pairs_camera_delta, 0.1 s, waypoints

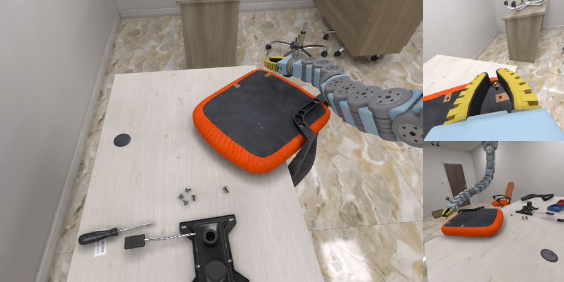R 259 -360 1190, -57 -37 74, 80 -48 37, 16. Base. Camera 854, -2 -63 -78

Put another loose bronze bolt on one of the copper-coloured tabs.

position x=+0 y=+13 z=+14 rotation rx=-0.1 ry=+0.1 rz=+0.0 grip=-3 | base forward=+0 left=+0 turn_left=+0.1
